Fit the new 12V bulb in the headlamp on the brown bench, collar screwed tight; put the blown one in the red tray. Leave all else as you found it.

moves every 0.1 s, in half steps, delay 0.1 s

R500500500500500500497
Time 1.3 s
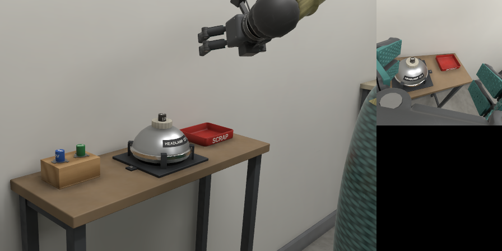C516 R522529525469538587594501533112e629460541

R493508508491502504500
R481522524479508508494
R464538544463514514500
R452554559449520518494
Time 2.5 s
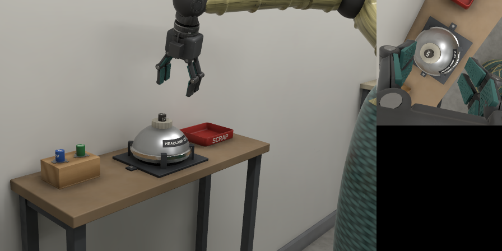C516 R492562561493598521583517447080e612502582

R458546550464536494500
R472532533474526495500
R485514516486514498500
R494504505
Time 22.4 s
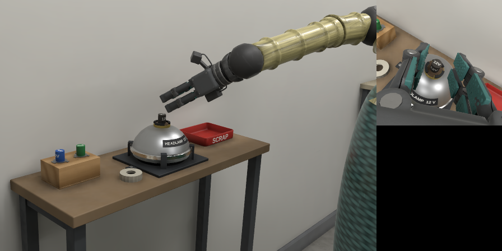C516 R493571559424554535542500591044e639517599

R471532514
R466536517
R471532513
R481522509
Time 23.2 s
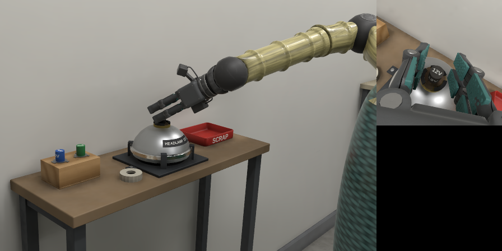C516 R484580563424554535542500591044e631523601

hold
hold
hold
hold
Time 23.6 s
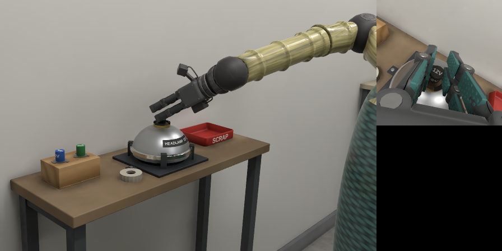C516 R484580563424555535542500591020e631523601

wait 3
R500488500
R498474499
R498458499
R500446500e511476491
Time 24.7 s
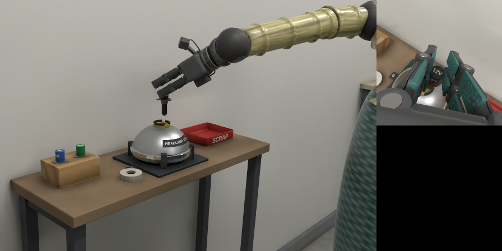C516 R488561567428560534537492592020e638511596

R563512583518474445500e548442472
R565522584517472440500e534456477
R561526578515470440500
R554538578511468441500
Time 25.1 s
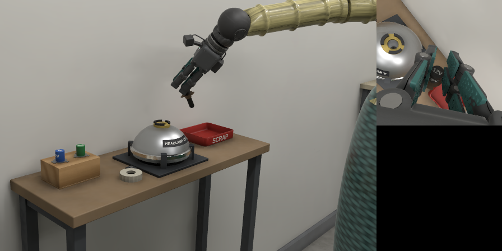C516 R501565585451582530508470595020e647503592

R549548577505466439500
R542558571503466438500
R535568566499466439500
R527576564494468440500
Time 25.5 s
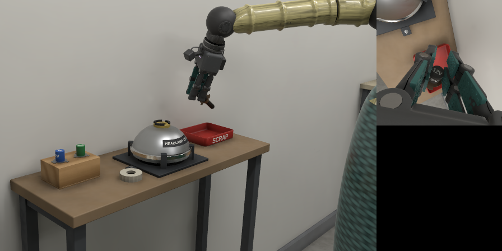C516 R511577601484596522469474591020e640508595

R523580557491470443500
R517576549492472448500
R512558537493478460500
R508538523495486474500
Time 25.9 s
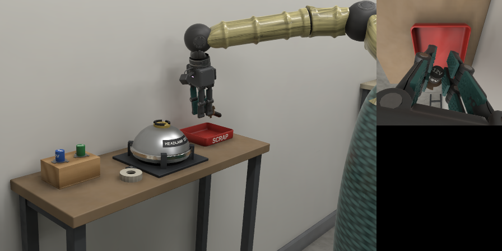C516 R515592612516598515445496583020e625516596

R505520510498494487500
R501506502
hold
hold
hold
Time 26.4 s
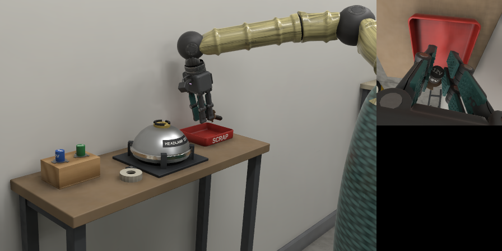C516 R516595613521597514443500582020e622518596

hold
R498522499
R498544499
R500552500
R500544500
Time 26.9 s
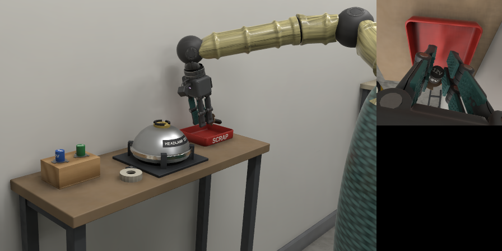C516 R515601613521597514443500582020e621521597

R500530500
R501518498
R501508498
R500502500500500500515
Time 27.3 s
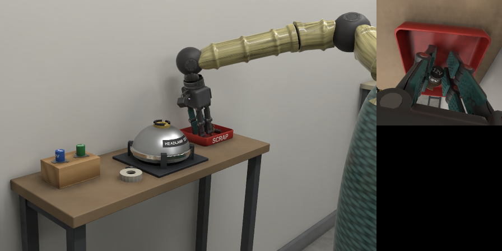C516 R516607613521597514443500582020e621523598

hold
hold
hold
hold
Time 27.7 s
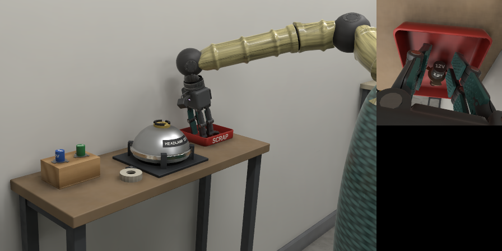C516 R516607613521597514443500582036e621523598

hold
R501478498
R499454498501500502500
R496430491505500510500e526472495
R495420480509500519503
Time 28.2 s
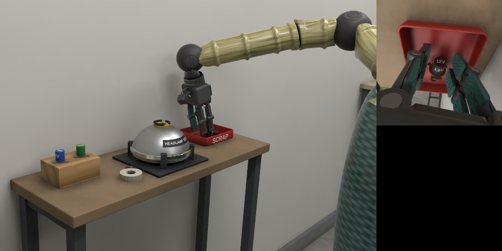C516 R515601613519597515443499582036e623519597

R493422467513498535500
R488430457519498549503
R487436450521500556500
R485438450521500558500
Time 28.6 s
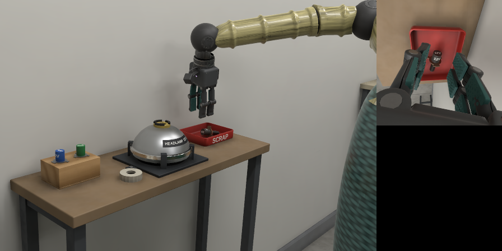C516 R513584605491596527447472580041e640510596

R485436450519498557500
R485434450519496557503
R489440453518496553500e560496501
R489448457514498546500
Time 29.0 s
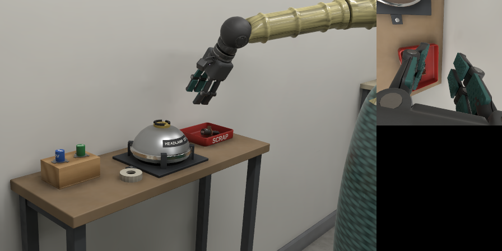C516 R510570594452578541465441572044e656506595

R491462468511498534500
R493476479508498523500
R496488491503498511500
hold
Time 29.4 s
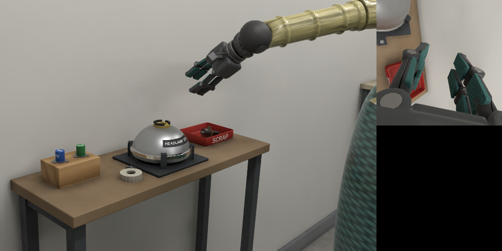C516 R509562588436562546479429567044e660507596

hold
hold
B500500501
B500500511
B500500528
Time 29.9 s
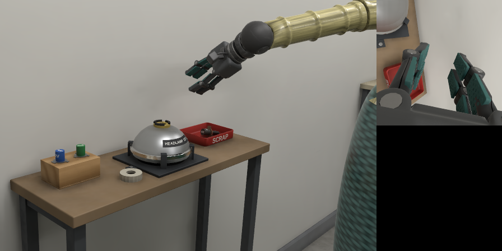C516 R508562588435562545479429567044e658507596

R495500496 B500500544
B500500553
R497500497 B500500553
B500500544
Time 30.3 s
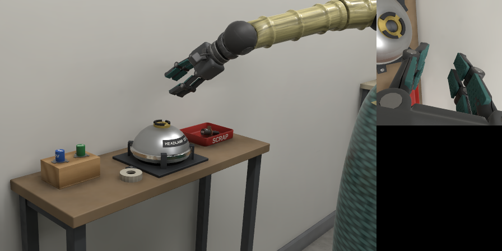C516 R488562571430562535470429564044e634507600

B500500528
R504498501
R505498504
hold
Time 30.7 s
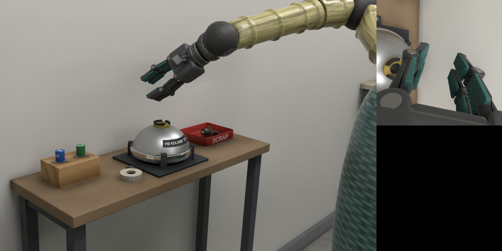C516 R480562561428562531466429562044e626507600

hold
hold
hold
hold
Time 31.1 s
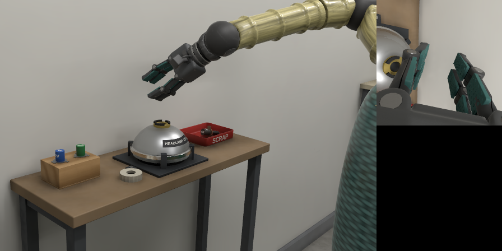C516 R480562562428562531466429562044e626507600

hold
hold
R482504484496500493500
R459512467492502483500
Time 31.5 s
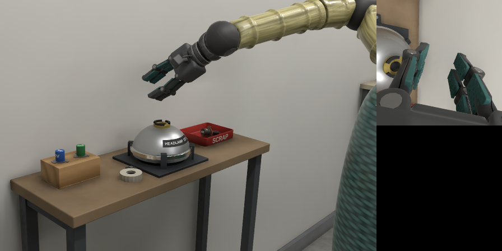C516 R479563561429564530464431563044e624506599

R434518448489502474500
R419522435485502466500e379488452
R414522429482504461500e364502446
R410526428482504461500
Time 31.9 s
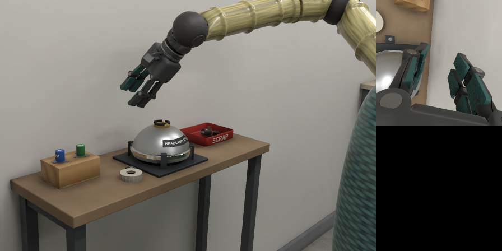C516 R462567548447582523451449570044e599504589

R409526426482502461500
R411528426482502461500
R411532426483504464500
R414540429483504464500
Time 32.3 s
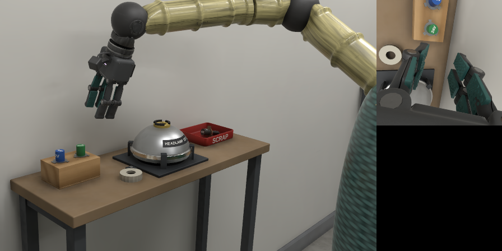C516 R443574531475596511441476577044e568511572

R421546435485502466500
R431546444487502471500
R451538461493502481500
R470524475495502488500
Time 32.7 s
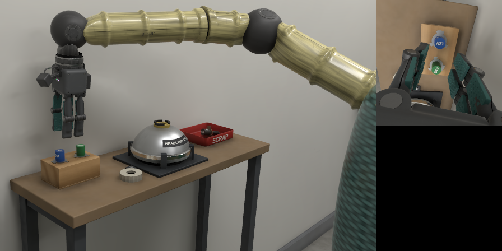C516 R428583519498600501439498579044e545525554

R486510490
hold
R500500500
hold
